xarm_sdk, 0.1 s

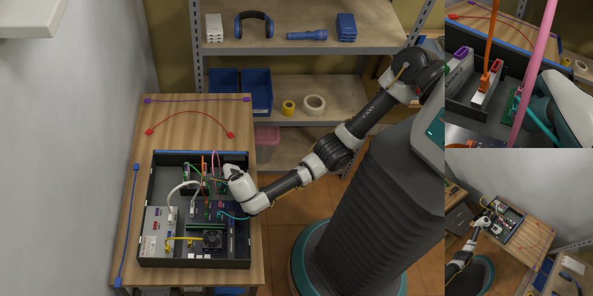R 500 -383 49, 24 -20 -95, -57 -82 3, 0, tips 14 36 125, 16 56 125, 7 45 63, -10 43 56, -22 42 51. Base. Camera 842 226 1215, -29 -52 -81, -87 50 0
arm.set_servo_cartesian([499.9, -382.9, 49.3, 178.1, -18.2, -34.4])
arm.set_gripper_position(0)
arm.move_thumb(13.7, 35.7, 124.6)
arm.move_index(16.0, 56.1, 125.4)
arm.move_middle(6.9, 45.1, 63.2)
arm.move_ring(-10.2, 43.0, 56.1)
arm.move_little(-21.9, 42.2, 51.1)
base.move(0.0, 0.0, 0.0)

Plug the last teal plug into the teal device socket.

arm.set_servo_cartesian([499.6, -383.2, 43.4, 178.0, -17.8, -34.5])
arm.move_thumb(18.6, 63.0, 113.5)
arm.move_index(21.1, 30.4, 113.7)
arm.move_middle(6.8, 45.1, 63.2)
arm.move_ring(-10.3, 43.5, 55.6)
arm.move_little(-21.5, 42.2, 51.2)
base.move(0.0, 0.2, 0.0)
